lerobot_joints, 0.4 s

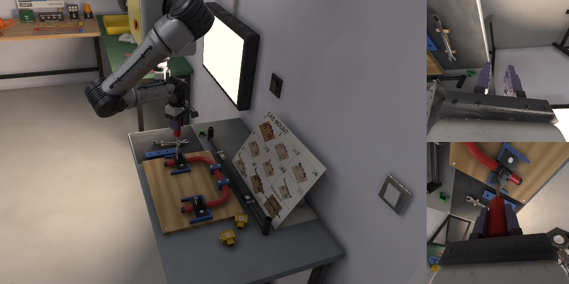R joints -50 -6 -36 122 -31 -81 77, 53 -20 207, 0 0 -100, -78 -63 0, 29. L joints -29 69 -52 132 8 -60 58, 62 321 207, 0 -1 -100, 26 96 -1, 28. Torso joints 705. Base. Camera -266 -1189 993, 31 75 -58, 94 -35 6
{"right_j1.pos": -49.6, "right_j2.pos": -6.2, "right_j3.pos": -36.0, "right_j4.pos": 122.0, "right_j5.pos": -30.6, "right_j6.pos": -81.4, "right_j7.pos": 77.5, "right_grip.pos": 31, "left_j1.pos": -29.3, "left_j2.pos": 69.4, "left_j3.pos": -51.7, "left_j4.pos": 131.9, "left_j5.pos": 8.3, "left_j6.pos": -59.9, "left_j7.pos": 57.9, "left_grip.pos": 29, "t1.pos": 705.0, "forward.pos": 0.0, "left.pos": 0.0, "turn_left.pos": 0.0}

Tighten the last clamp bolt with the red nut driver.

{"right_j1.pos": -38.4, "right_j2.pos": 6.7, "right_j3.pos": -47.8, "right_j4.pos": 122.2, "right_j5.pos": -23.4, "right_j6.pos": -89.9, "right_j7.pos": 45.2, "right_grip.pos": 0, "left_j1.pos": -29.3, "left_j2.pos": 69.4, "left_j3.pos": -51.7, "left_j4.pos": 131.8, "left_j5.pos": 8.3, "left_j6.pos": -59.9, "left_j7.pos": 57.9, "left_grip.pos": 29, "t1.pos": 705.7, "forward.pos": 0.0, "left.pos": -0.1, "turn_left.pos": 0.0}
